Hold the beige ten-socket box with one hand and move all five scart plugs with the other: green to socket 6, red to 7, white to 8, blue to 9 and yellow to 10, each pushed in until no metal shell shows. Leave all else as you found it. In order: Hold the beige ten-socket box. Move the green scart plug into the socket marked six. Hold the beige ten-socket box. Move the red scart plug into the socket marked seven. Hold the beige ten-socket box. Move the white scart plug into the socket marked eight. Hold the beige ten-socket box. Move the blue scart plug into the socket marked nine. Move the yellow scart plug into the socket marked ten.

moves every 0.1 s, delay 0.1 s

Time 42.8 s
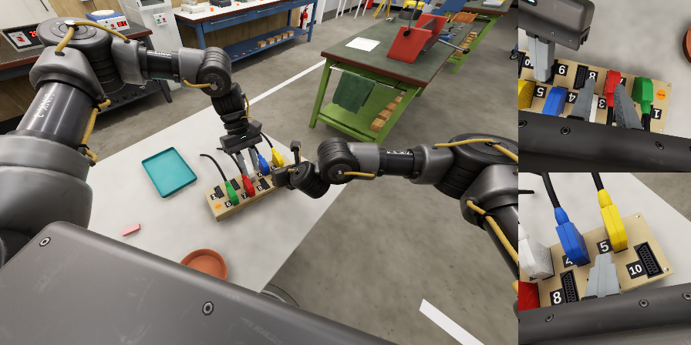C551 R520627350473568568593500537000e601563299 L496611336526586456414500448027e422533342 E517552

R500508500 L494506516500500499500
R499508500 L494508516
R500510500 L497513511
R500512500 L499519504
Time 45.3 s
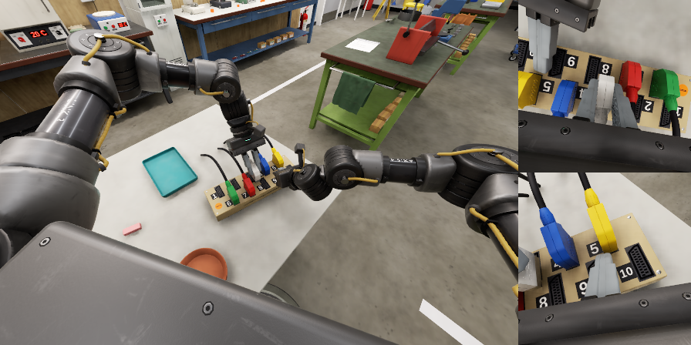C551 R522629353473565571593500536000e605567299 L500620342526586456414500448019e429538345 E517552

L518505493
L511505498
hold
hold
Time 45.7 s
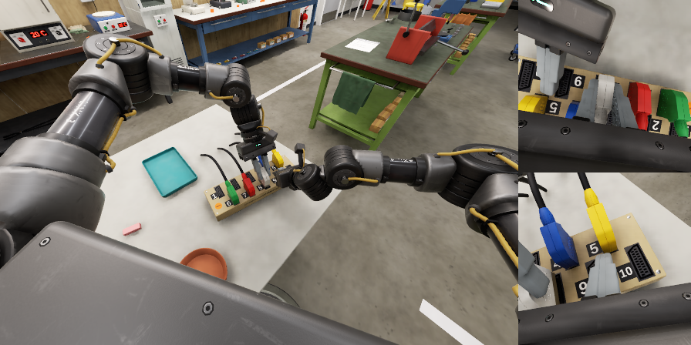C551 R522629353473565571593500536000e605567299 L507621338526586456414500448019e434540346 E517552

hold
L500502502
L501503502
L501506503
L501509503
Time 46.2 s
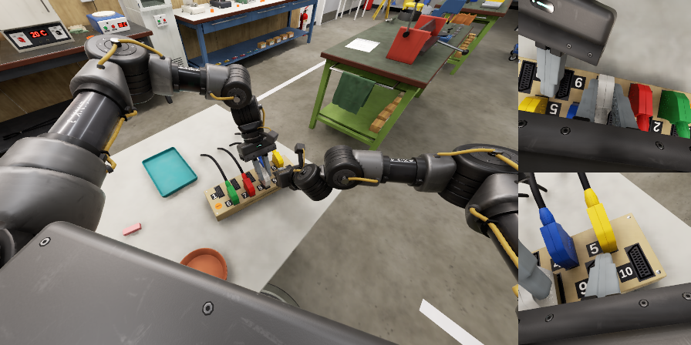C551 R522629353473565571593500536000e605567299 L508621338527586456414500448019e434540346 E517552

L500512503
L500514502
L500518502
L500520502
